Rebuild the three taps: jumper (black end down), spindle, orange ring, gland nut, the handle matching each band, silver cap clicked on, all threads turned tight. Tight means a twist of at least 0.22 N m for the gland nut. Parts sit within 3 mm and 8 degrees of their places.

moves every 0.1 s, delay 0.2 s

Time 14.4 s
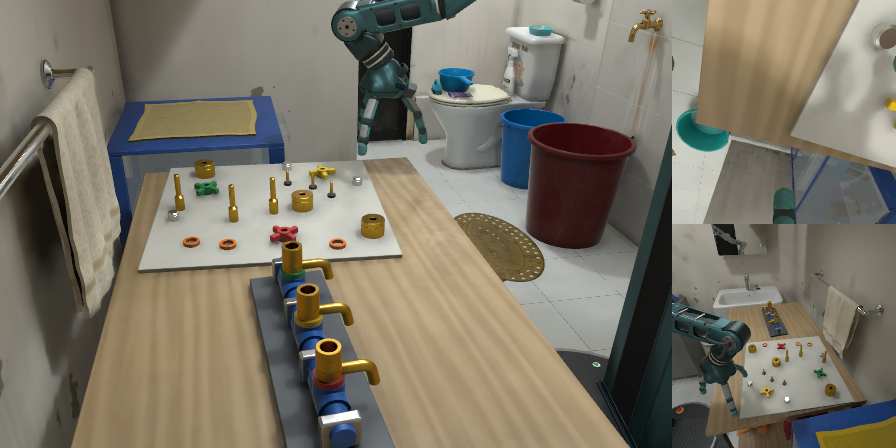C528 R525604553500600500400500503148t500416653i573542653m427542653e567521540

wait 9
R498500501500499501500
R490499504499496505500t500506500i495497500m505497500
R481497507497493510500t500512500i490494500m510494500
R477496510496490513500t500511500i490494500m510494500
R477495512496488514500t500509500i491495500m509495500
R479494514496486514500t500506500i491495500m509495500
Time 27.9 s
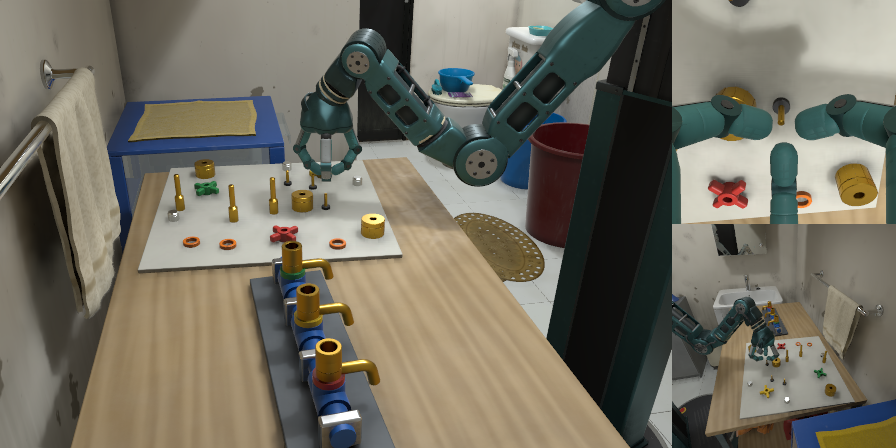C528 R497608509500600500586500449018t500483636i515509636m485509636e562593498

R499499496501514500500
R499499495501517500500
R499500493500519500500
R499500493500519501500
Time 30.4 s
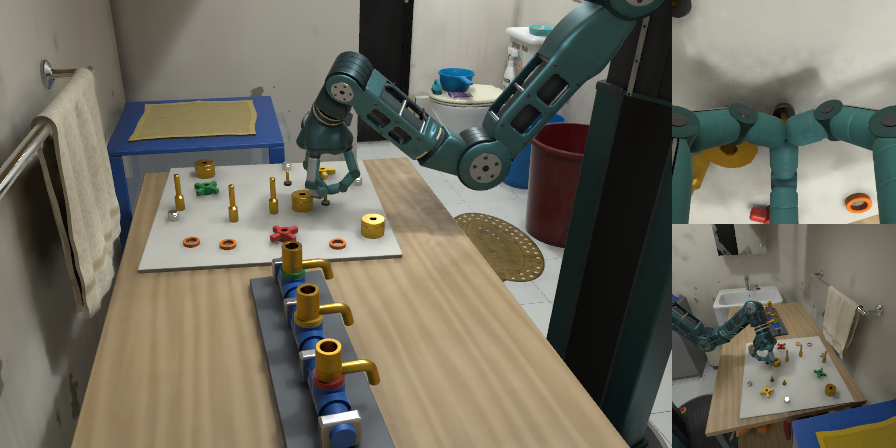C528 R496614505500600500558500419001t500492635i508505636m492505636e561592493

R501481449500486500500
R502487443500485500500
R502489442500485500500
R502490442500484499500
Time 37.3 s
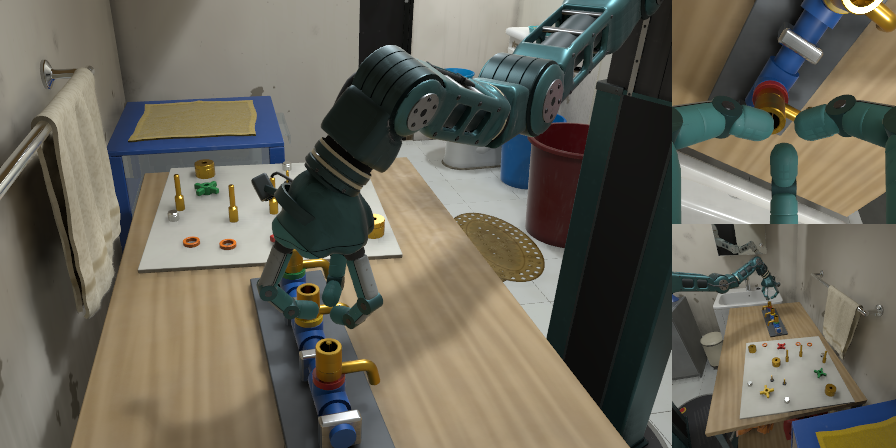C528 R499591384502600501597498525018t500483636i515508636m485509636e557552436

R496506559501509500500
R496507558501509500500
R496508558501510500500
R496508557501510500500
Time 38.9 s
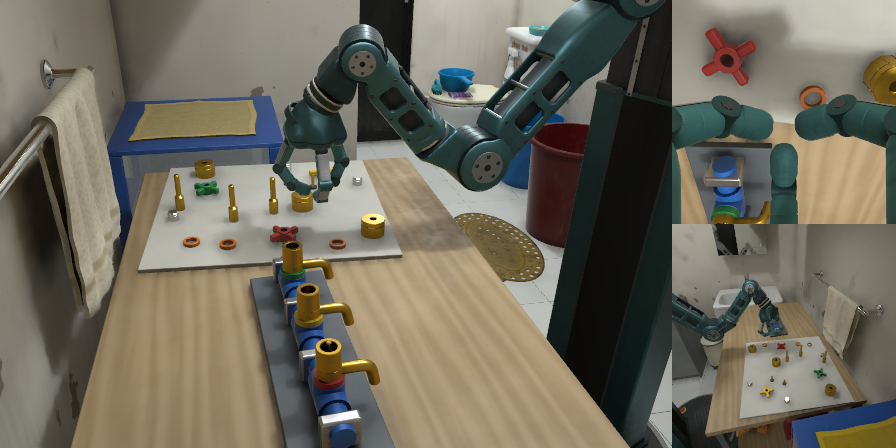C528 R493602476500600500596500474018t500483636i515508636m485509636e557588481

R496507557500509500500
R496506557501509500500
R496507557501509501500
R496507556500510501500
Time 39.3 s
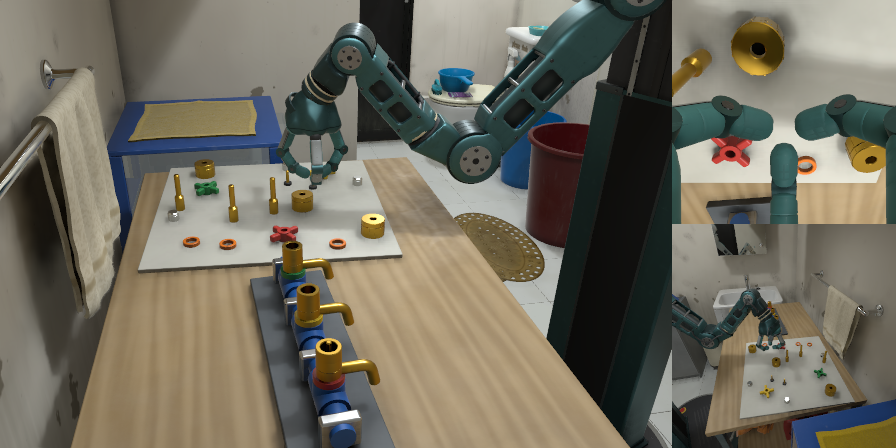C528 R491605502501600500591499459018t500483636i515508636m485509636e557589495

R496506554500509501500
R497504544500507500500
R498504532501505500500
R498502518501503501500
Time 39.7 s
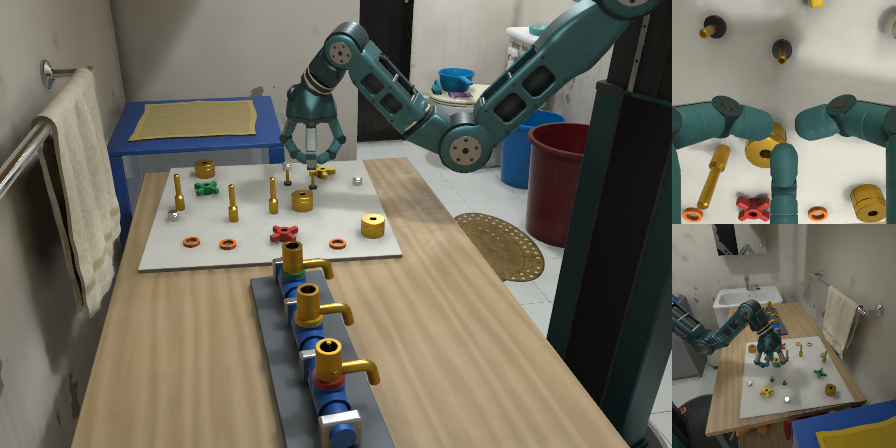C528 R489607524500600499586500448018t500483636i515508636m485509636e557588505

hold
hold
hold
R501511499500501499500
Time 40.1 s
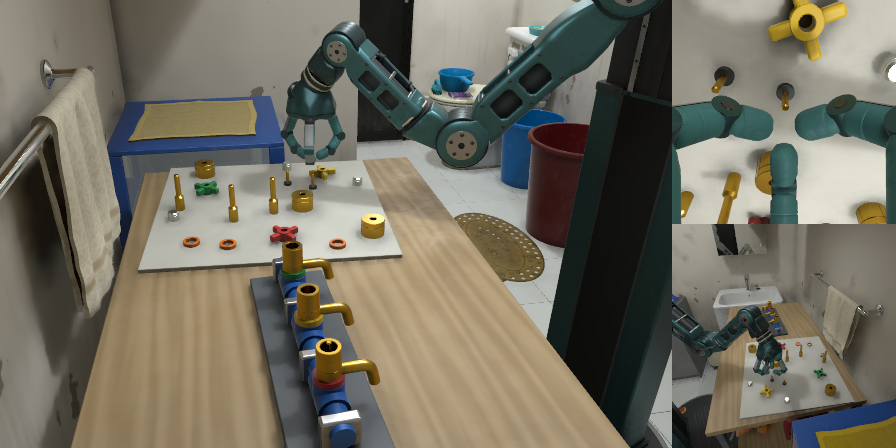C528 R489608528499600500584501446018t500483636i515508636m485509636e557588507

R501521499t500503500i498499500m502499500
R501525499t500505500i496498500m504498500
R500520499
R500511500t500504500i496498500m504498500
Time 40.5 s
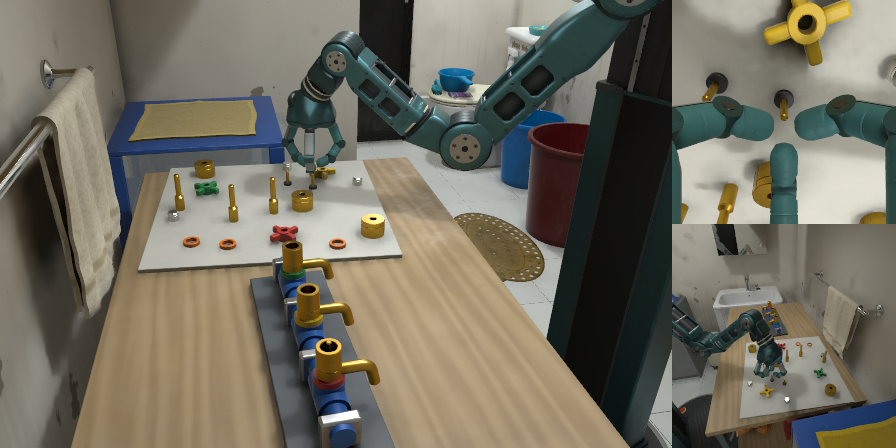C528 R489613528500600500584500445016t500485636i514508636m486508636e558589507

R500504500t500504500i496498500m504498500
Ri496498500m504498500
Rt500504500i496498500m504498500
Rt500500499i498499499m502499499
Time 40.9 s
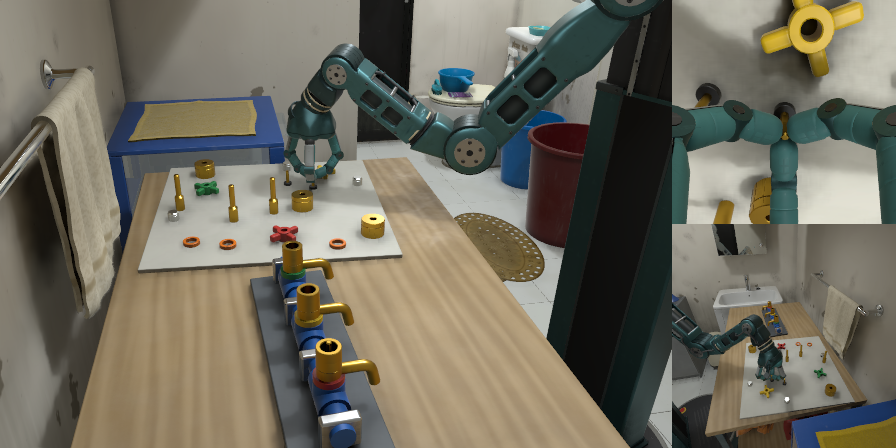C528 R489617528500600500584500445005t500490636i510505636m490506636e560591506

Rt500504497i494496495m506496495
R500499500t500507494i489494490m511494490
R500493500t500508494i488493490m512493490
R500486498m511494491
R500477489
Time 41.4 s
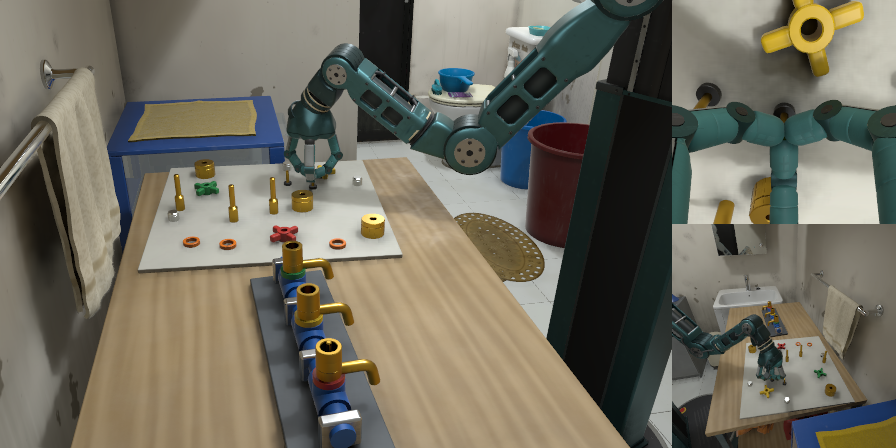C528 R489617528500600500584500445001t500492635i508505636m492505636e560591506

R501473476
R501475461
R502481450
R502486444
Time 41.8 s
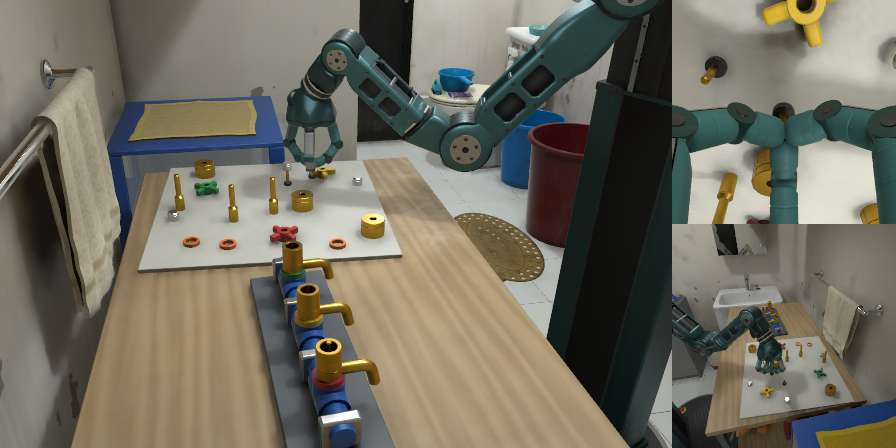C528 R489608522500600500584500445001t500492635i508504636m492505636e556588503

R502489443
R502490443
R502490443
R502490443
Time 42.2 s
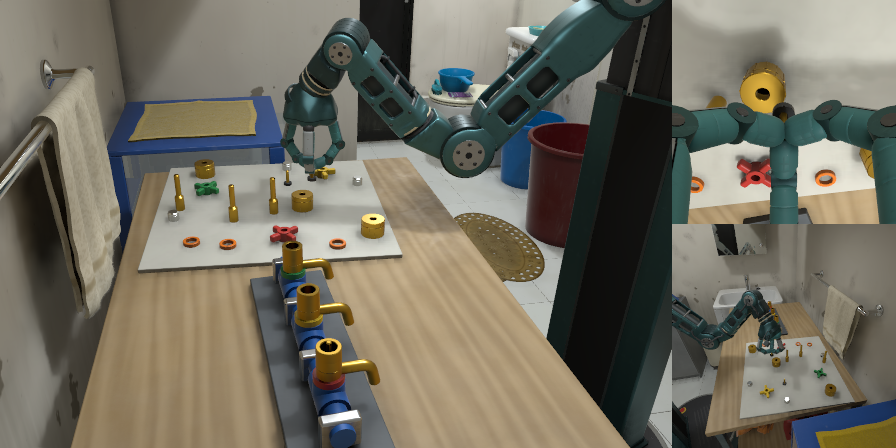C528 R490602499500600500584500445001t500492635i508504636m492505636e555587491

R501490443
R502490443
R502490443
R502490443
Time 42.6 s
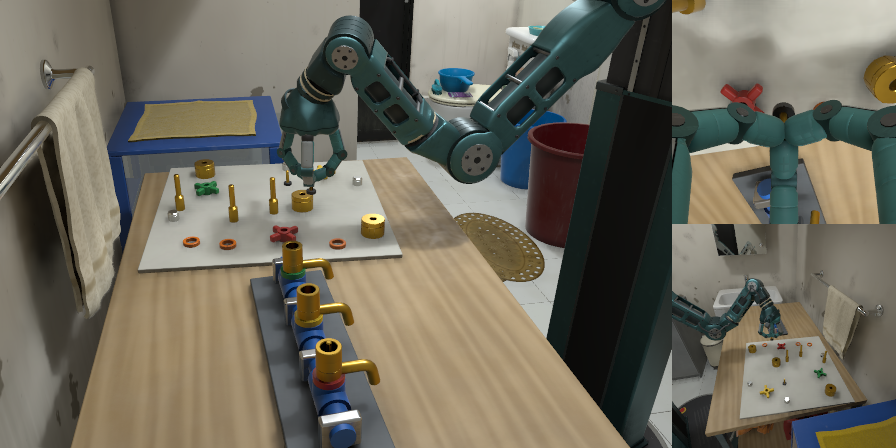C528 R490598479500600500584500445001t500492635i508504636m492505636e553584481

R502489443
R502489444
R502490443
R502490443
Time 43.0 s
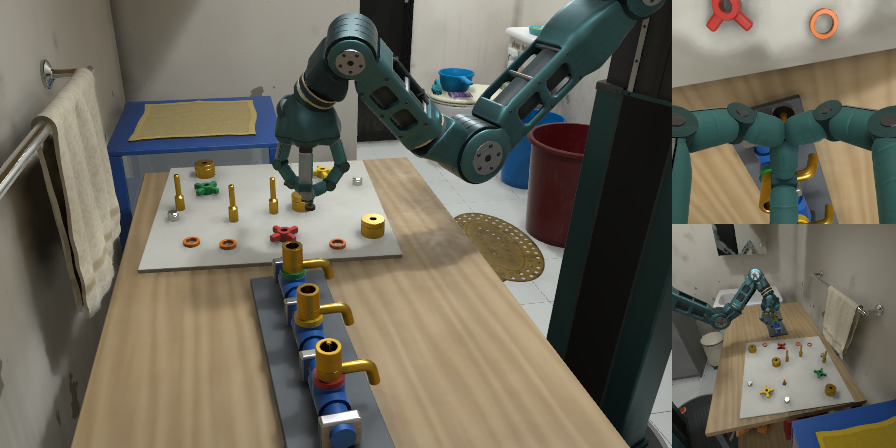C528 R491594452500600500584500445001t500492635i508504636m492505636e552576464

R502489443
R501489444
R502490444
R502494444
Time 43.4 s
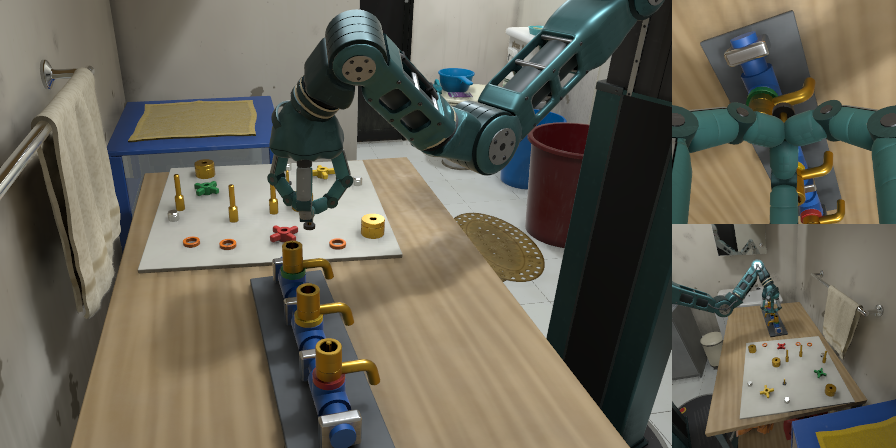C528 R492590432500600501584500445001t500492635i508504636m492505636e551568454

R502498447
R501506460
R501512475
R500511490
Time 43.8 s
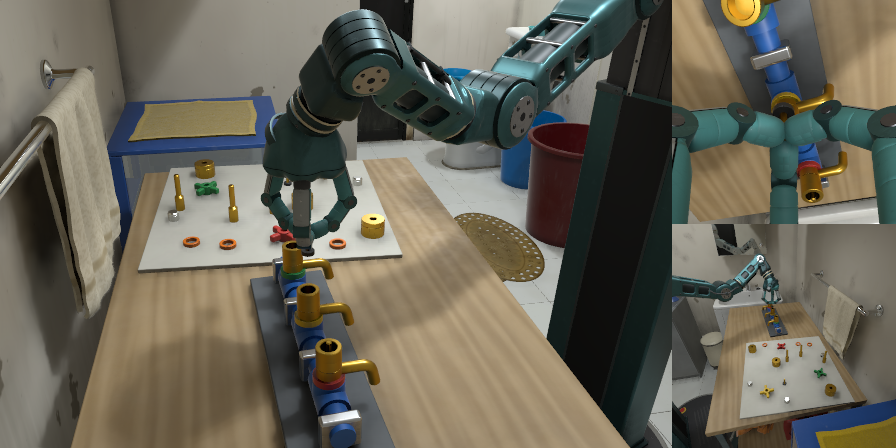C528 R493587409501600501584500445001t500492635i508504636m492505636e552553441

R500505497
hold
hold
R500503501
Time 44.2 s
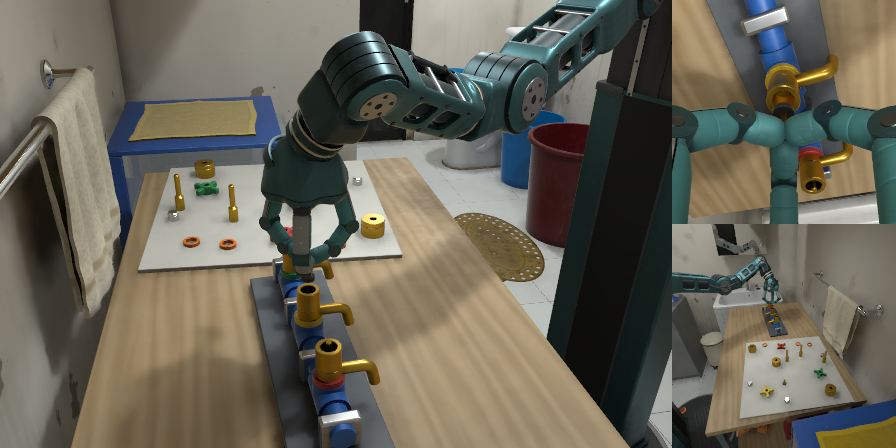C528 R493591402500600500584500445001t500492635i508504636m492505636e553549438

R500506501499500500500
R500507501
R500507500
R500507500
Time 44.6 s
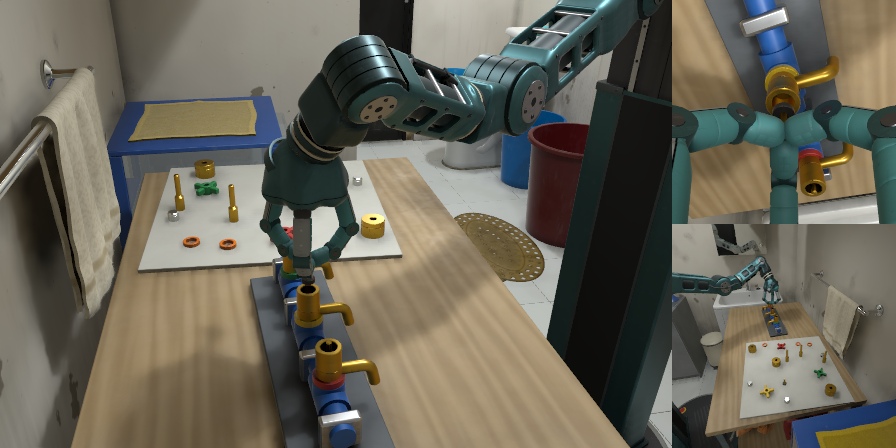C528 R493592402500600499584500445001t500492635i508504636m492505636e553551438

R500507500
hold
hold
hold
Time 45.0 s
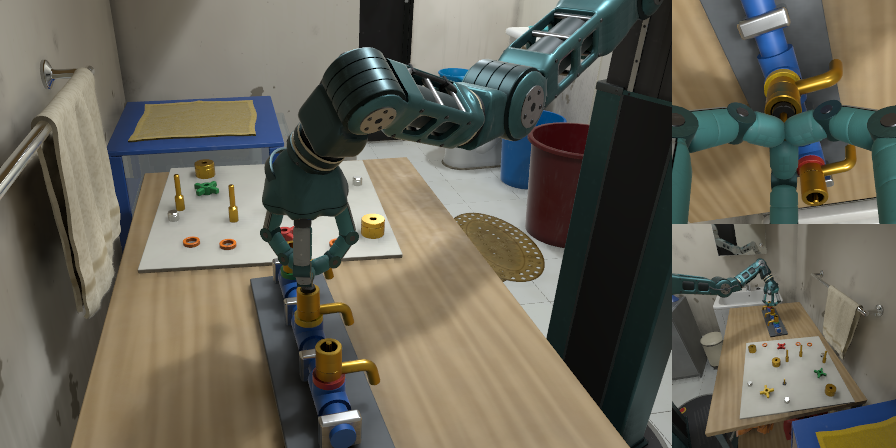C528 R493595402500600499584499445001t500492635i508504636m492505636e553552439

R500507500
R500514500
R501512500
hold
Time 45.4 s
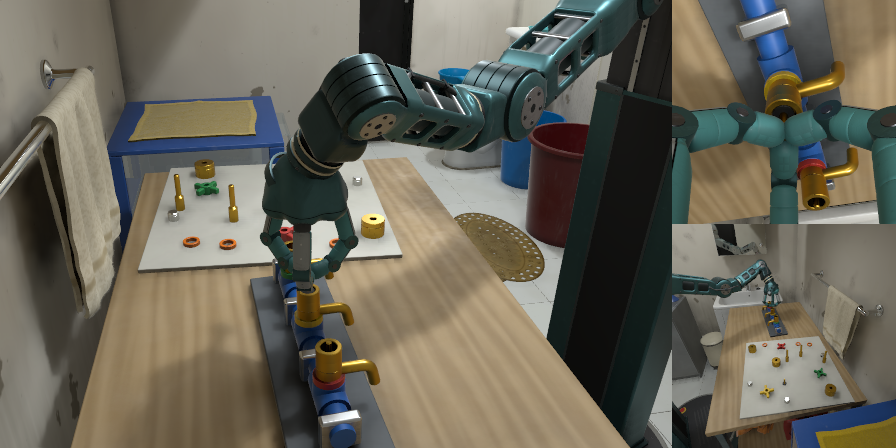C528 R493597402500600499584499445001t500492635i508504636m492505636e553552439

R500500500
hold
Rt500505497i492495493m508495493
R500500500t500502499i497498498m503498498
R500501500t500499500i501500500m499500500
Rt500498500
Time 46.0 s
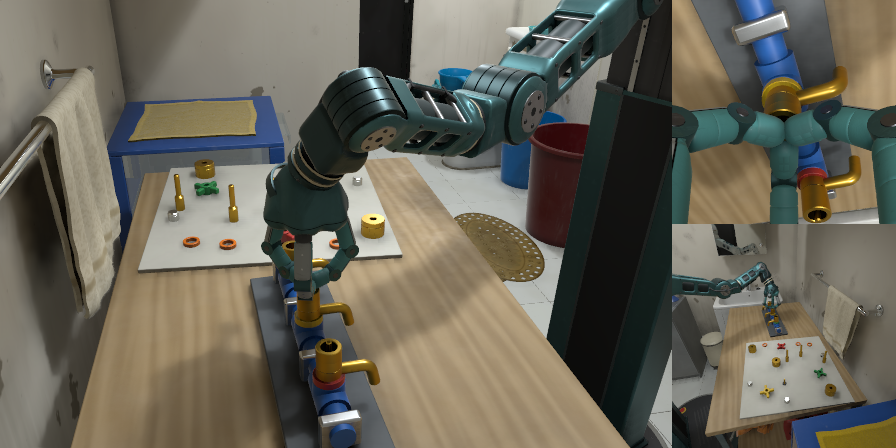C528 R493599402500600499584499445001t500492635i508504636m492505636e554553439

Rt500498500i502501500m498501500
Rt500498500i502501500m498501500
Rt500495500i505503500m496503500
hold
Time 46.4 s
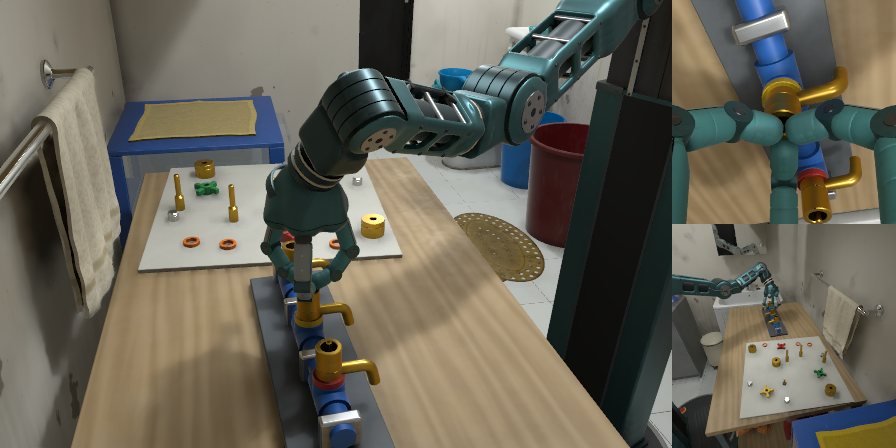C528 R493600402500600499584499445006t500489635i510505636m490506636e554553439

R500498500i502501500m498501500
R500492502t500497501i502501500m498501500
R499486507
R497486523
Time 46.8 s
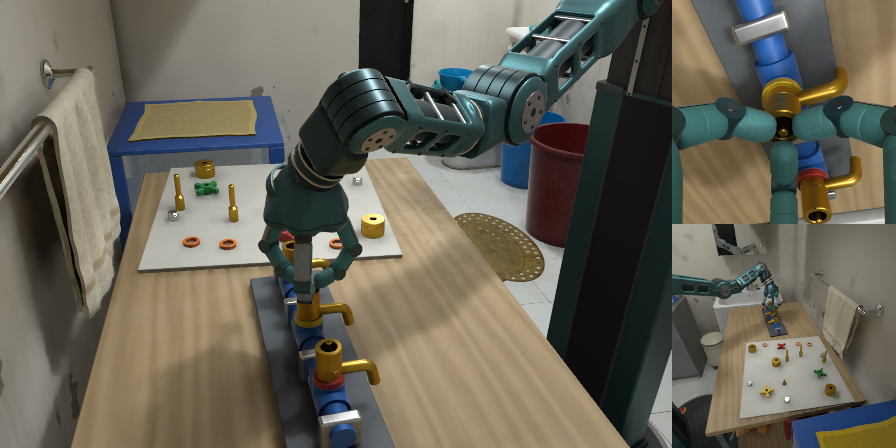C528 R493599402500600499584499445014t500485635i513508636m487508636e553553439

R494490540
R493497552
R492501556
R493504557
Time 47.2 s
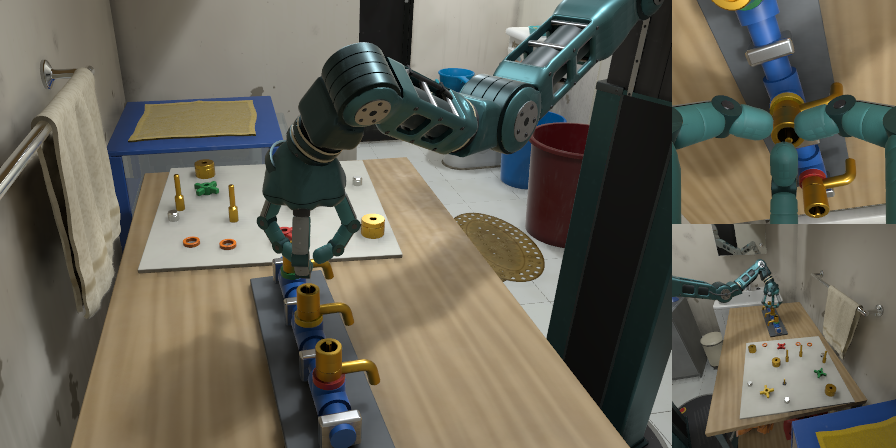C528 R492594413500600499584500445017t500483636i514508636m486508636e552562447

R493504557
R493504556
R492504556
R492504557
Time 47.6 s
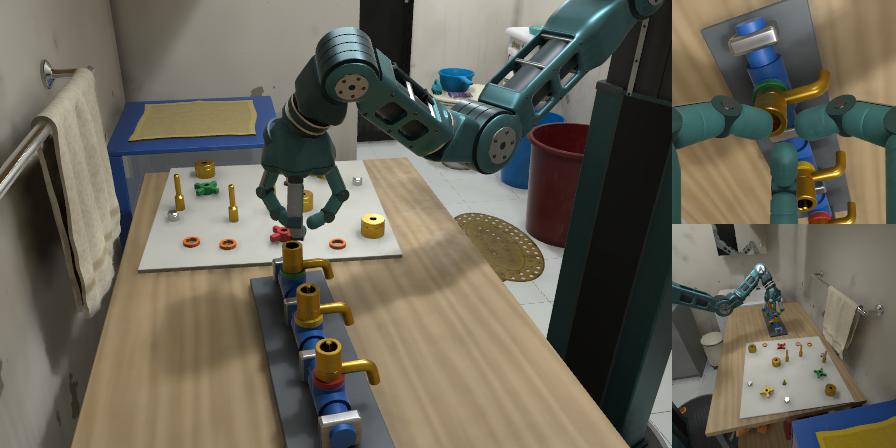C528 R489595434500600499584499445017t500483636i515508636m486508636e551571457

R492504557
R492503557
R492503557
R493504556
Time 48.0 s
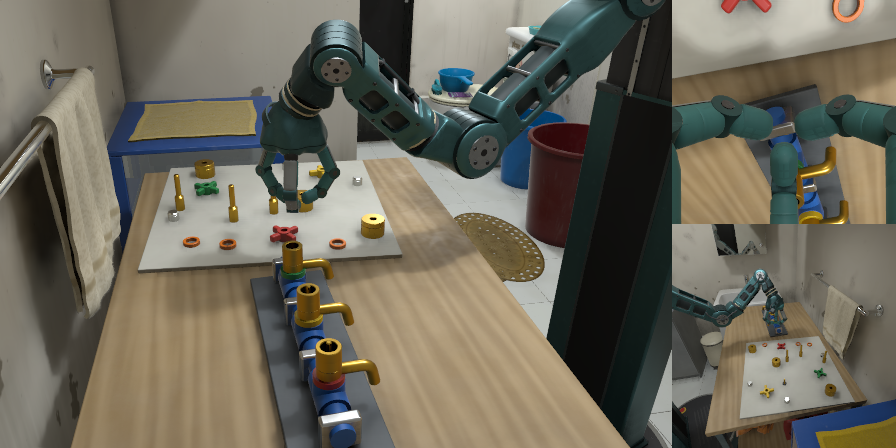C528 R486597457500600499584499445017t500483636i515508636m486508636e550577470

R493504556
R493504557
R492503557
R492503556501501500500
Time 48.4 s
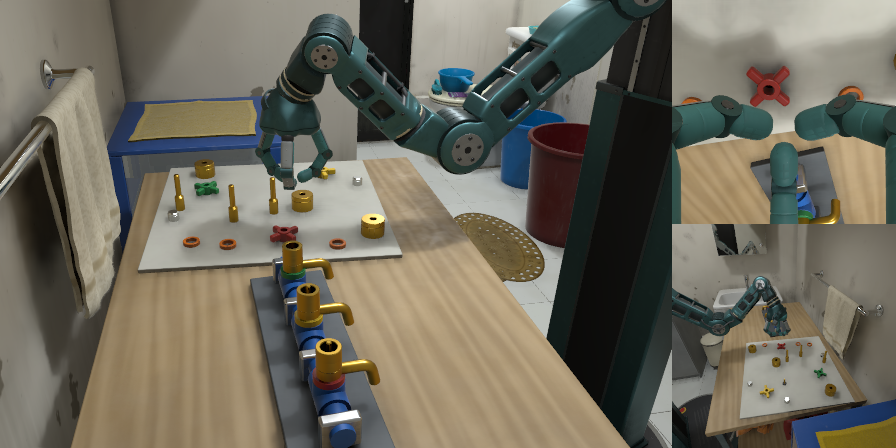C528 R482599484500600499584499445017t500483636i515508636m486508636e548581486

R492503556
R492503557
R493504557
R493508555
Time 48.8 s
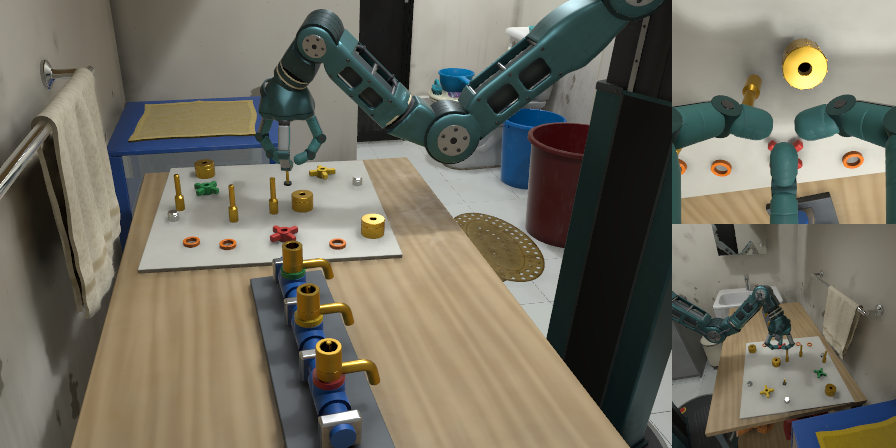C528 R480600504501600500583499445017t500483636i515508636m486508636e547580495

R493512551
R495516537
R497517522
R499512508
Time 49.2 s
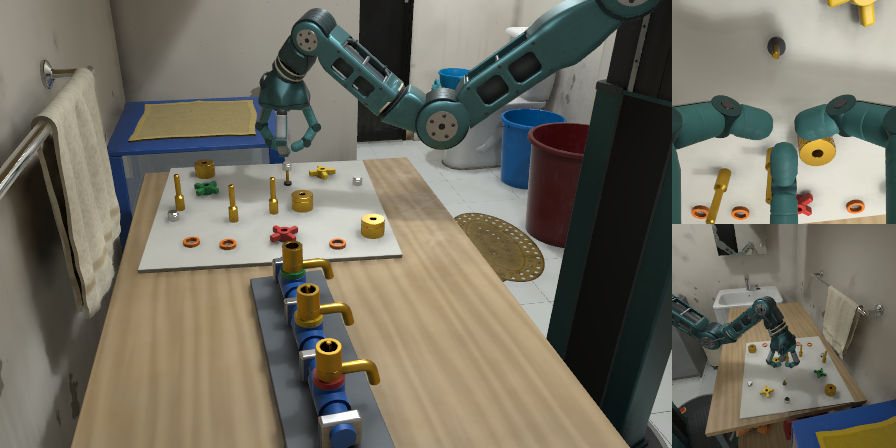C528 R476604529501600499583499445017t500483636i515508636m486508636e547578509

R500505502
hold
hold
R500510500
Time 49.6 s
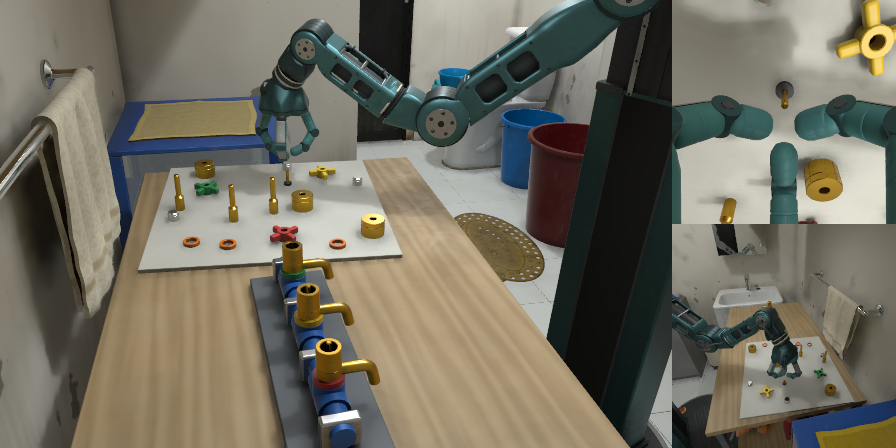C528 R476608533501600500583499445017t500483636i515508636m486508636e548579510

R501521500500500501500t500503500i498499500m502499500
R501525500t500506500i496498500m504498500
R500519500
R500511500t500505500i496498500m504498500
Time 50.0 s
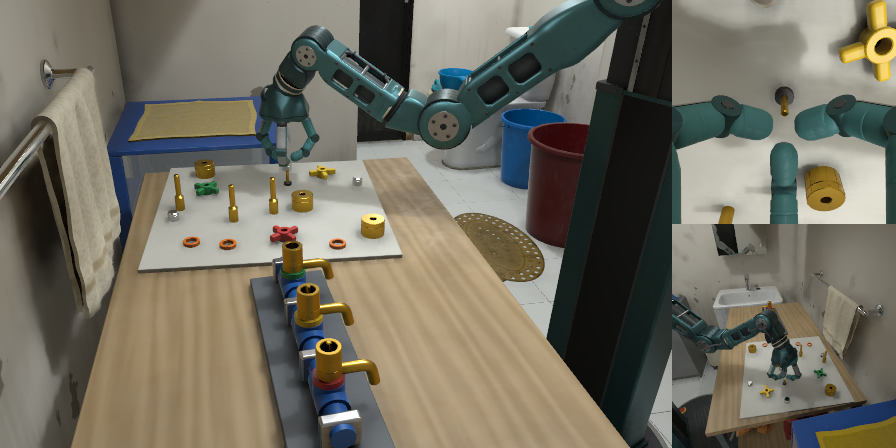C528 R476612533500600500583500445017t500483636i514508636m486508636e549581509

Rt500504500i496498500m504498500
Rt500504500i496498500m504498500
Rt500505500i496498500m504498500
Rt500502499i497498498m503498498
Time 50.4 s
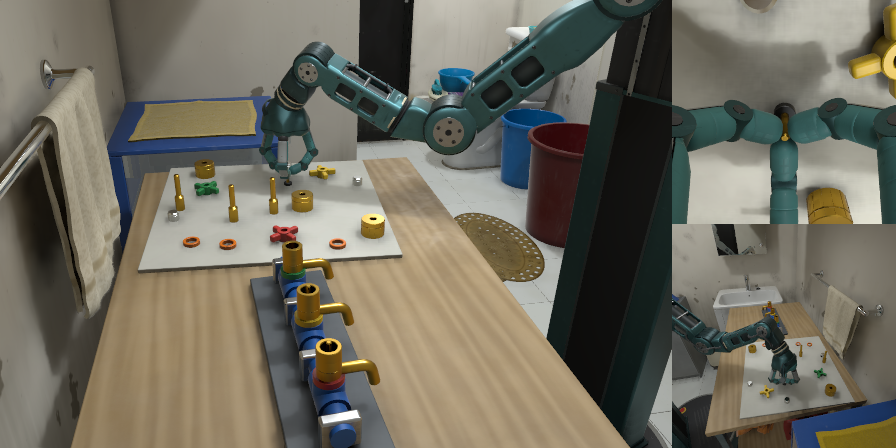C528 R476617533500600500583500445005t500490636i510506636m490506636e551583509

Rt500505495i493496493m507496493
R500499500t500508492i488493489m512493489
R500493500
R500485498
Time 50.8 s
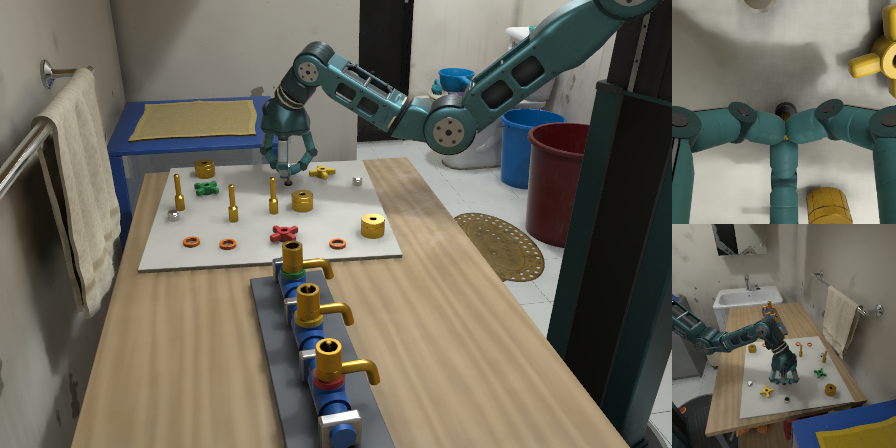C528 R476617533499600500583500445001t500492636i508505636m492505636e551583509

R501477488
R503474476
R504477462
R505482450
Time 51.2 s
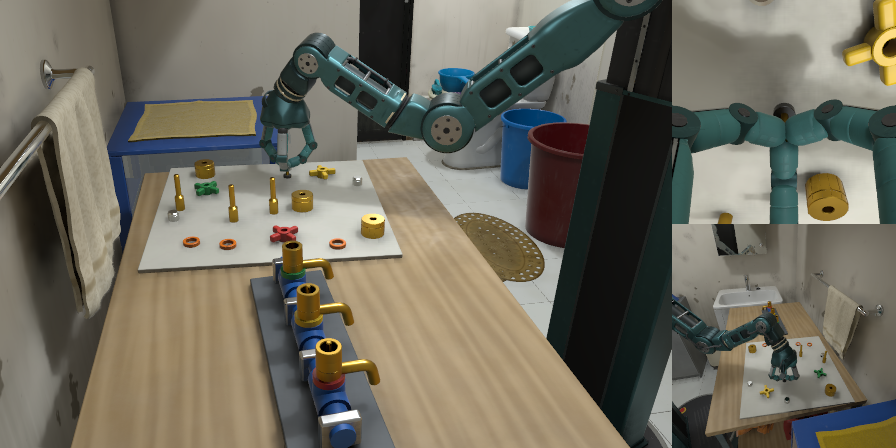C528 R476610530499600500583501445001t500493636i508505636m492505636e549581507

R505487444
R506490443
R506492444
R506492444
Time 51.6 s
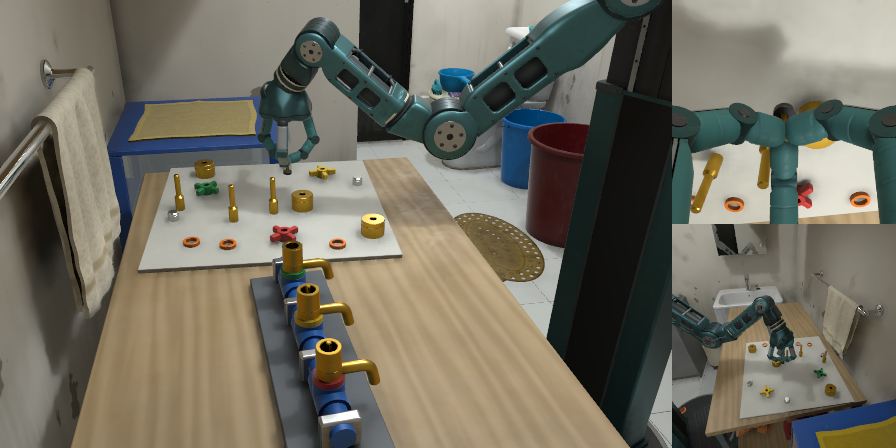C528 R478603509499600500583501445001t500493635i508505636m492505636e549582496

R506491443
R506491443
R505491443
R505491444
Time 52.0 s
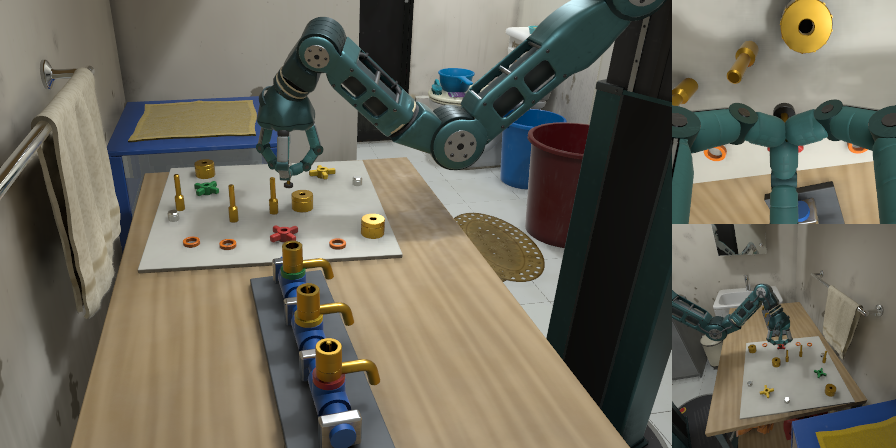C528 R481600486499600500583501445001t500493635i508505636m492505636e549581484

R506490444
R506490444
R506491443
R505491443
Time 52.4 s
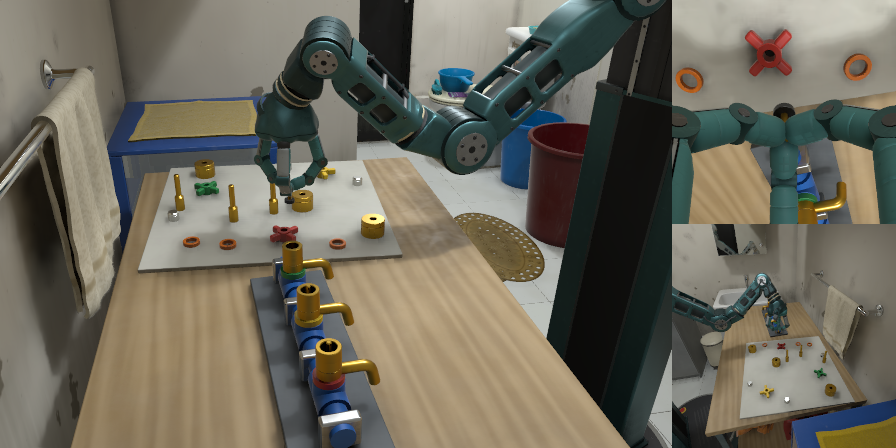C528 R483596463499600500583501444001t500493635i508505636m492505636e548576471

R505491444
R505491447
R505493457
R503495469
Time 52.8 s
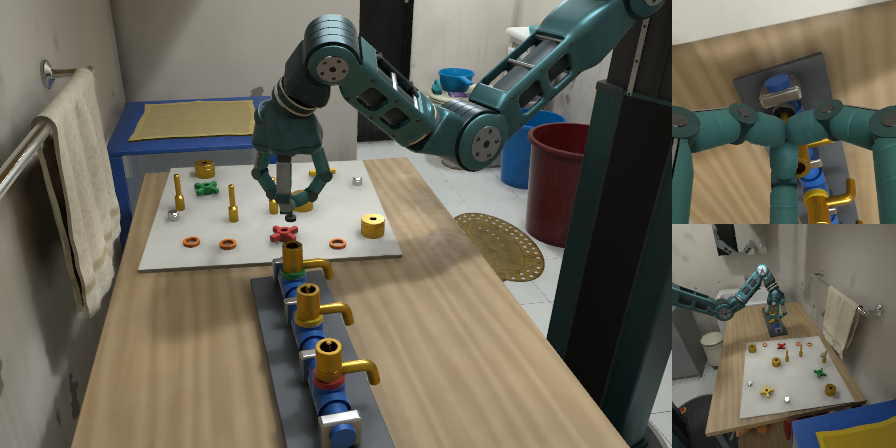C528 R485593443499600500583501444001t500493635i508505636m492505636e548570461

R502498484
hold
hold
hold
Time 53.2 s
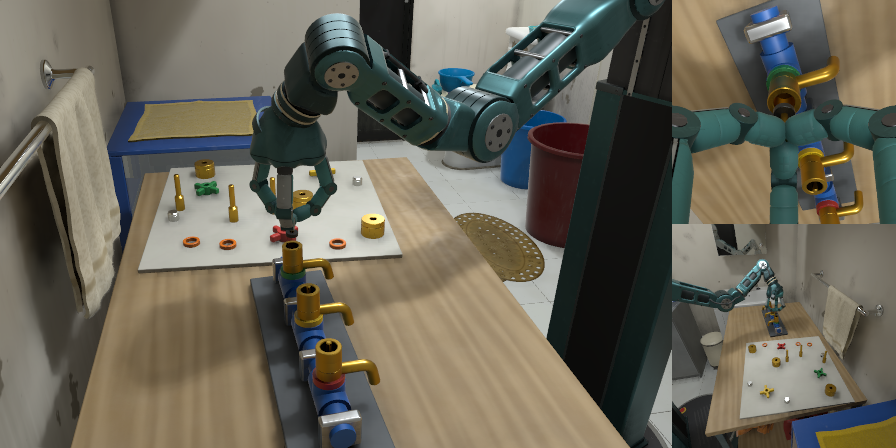C528 R486591429500600500583501445001t500493635i508505636m492505636e549564453

hold
R500503500
R499506501499500499500
R499508501
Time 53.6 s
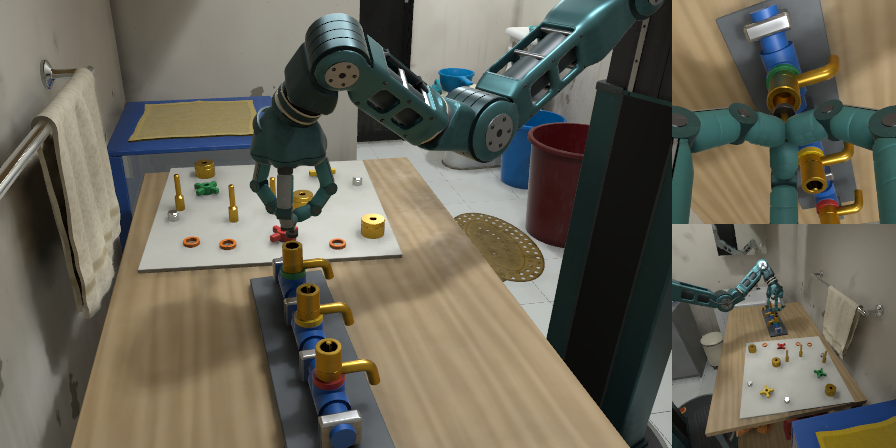C528 R486591429499600500583500445001t500493635i508505636m492505636e549564453

R500507501
R500507500
R500507500
hold
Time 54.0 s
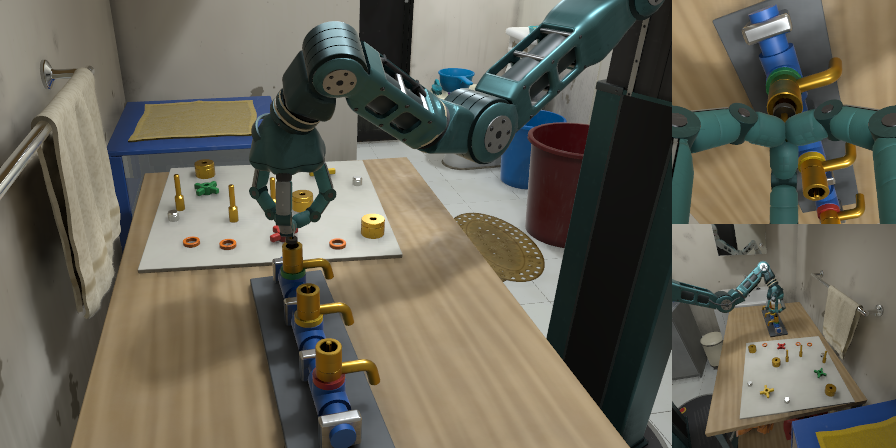C528 R486594429500600499583499444001t500493635i508505636m492505636e549565454

hold
hold
R500507500
R500513500
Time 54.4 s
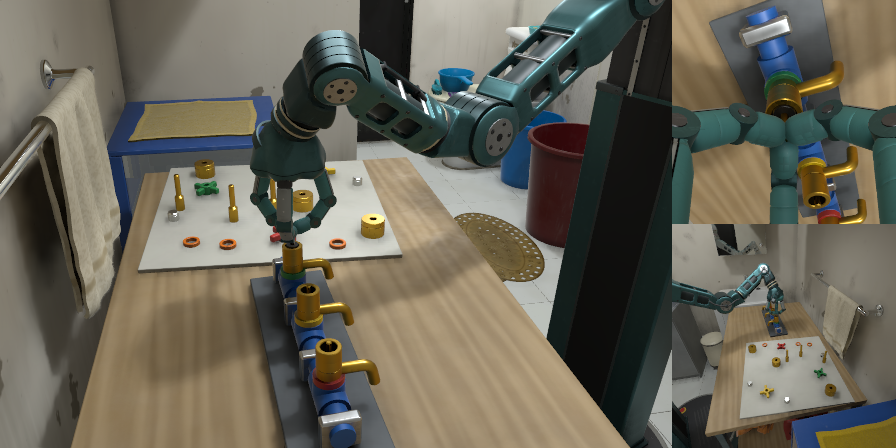C528 R486595429500600499583499445001t500493635i508505636m492505636e550566454

R500512500t500507495i488494490m512494490
hold
hold
hold
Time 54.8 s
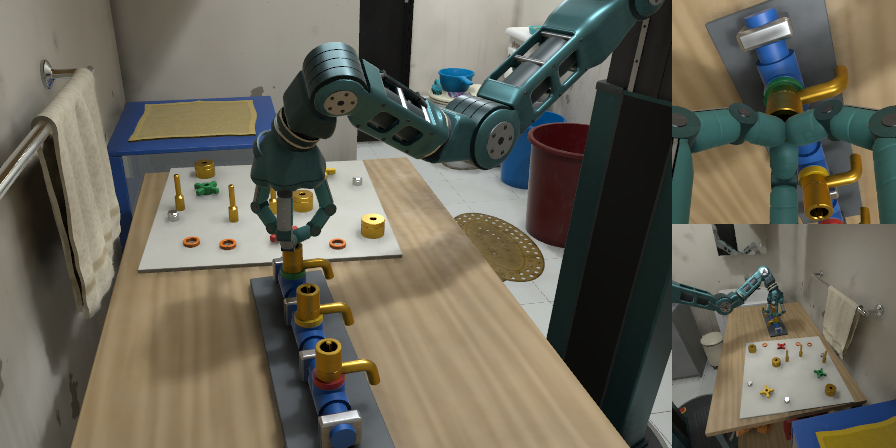C528 R486599429500600499583499445001t500493635i508505636m492505636e550568454

R501500500t500503497i494497495m506497495
R500501500t500500499i499500500m501500500
Rt500499500i501500500m499500500
Rt500498500i502501500m498501500
Rt500498500m498501500
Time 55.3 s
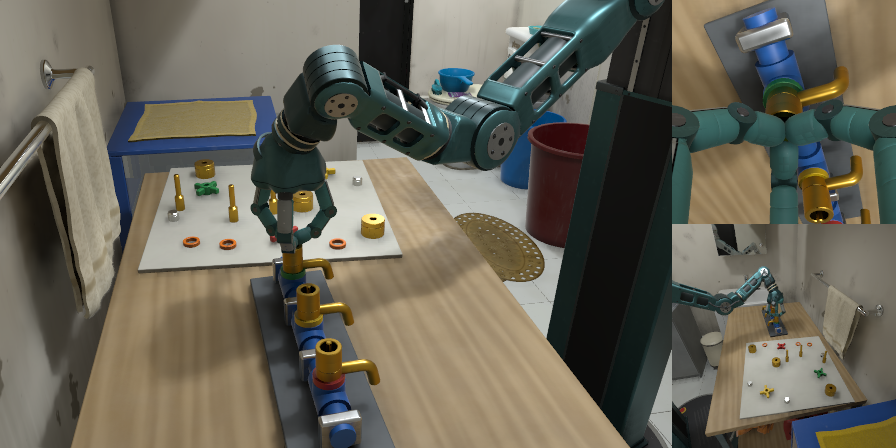C528 R486600429500600499583499445003t500492636i509505636m491505636e550568454

Rt500497500i502501500m498501500
Rt500494500i504503500m496503500
R500499500t500496500i502501500m498501500
R500493501t500493500i505503500m495503500
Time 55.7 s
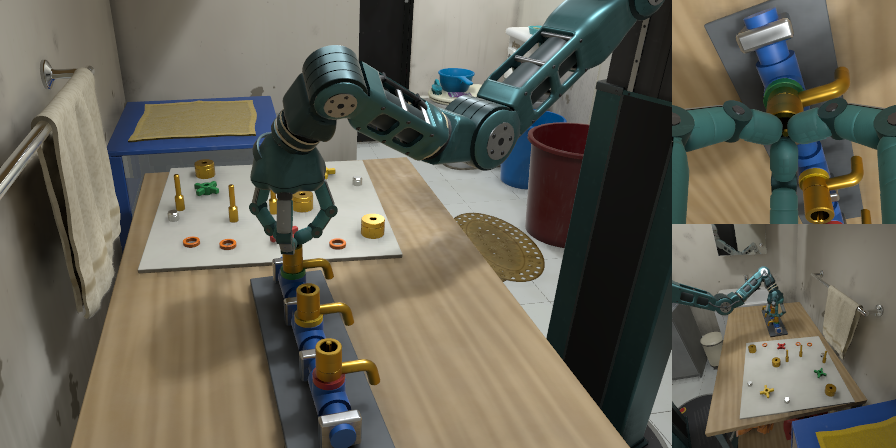C528 R486599429500600499583499445008t500489636i511506636m489506636e550568454

R498486505500499500500t500495501
R491486518500497500500
R484491532500495500500
R479498543500493500500
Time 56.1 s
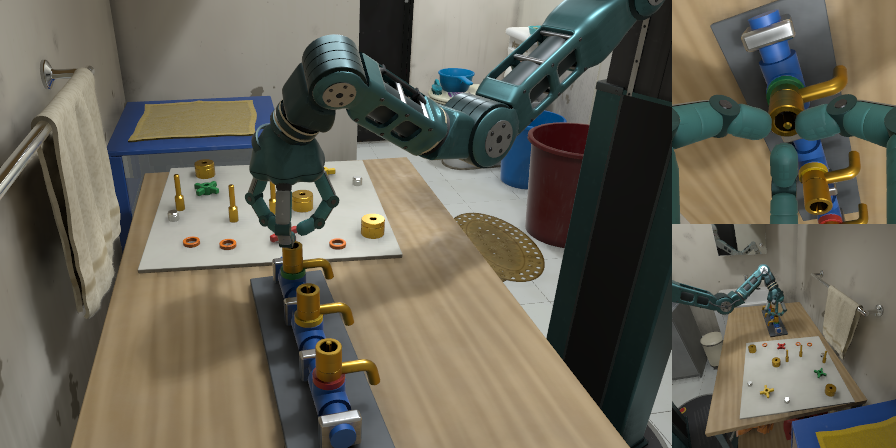C528 R485595432500600499584499446021t500481636i516509636m484509636e549567456

R477502548501492500500
R476504549501492500500
R476505548500492500500
R476505548500491500500
